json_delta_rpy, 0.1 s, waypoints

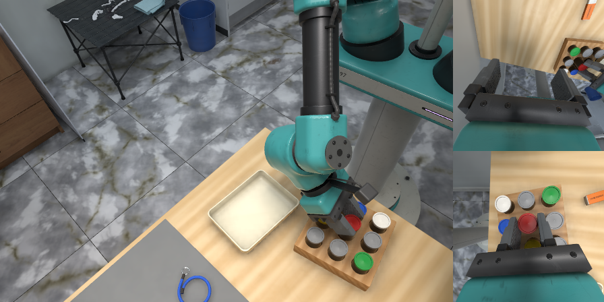R 628 86 84, -6 67 -74, 100 10 0, 33. L 682 321 231, 0 0 -100, 0 -100 0, 94. Camera 978 128 716, -43 -42 -80, -63 77 -7

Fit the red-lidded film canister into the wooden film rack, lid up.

{"right": {"position": {"x": 0.2, "y": -0.2, "z": -6.9}, "rotation": {"roll": 0.8, "pitch": 0.4, "yaw": 0.6}, "grip": 0.20}}
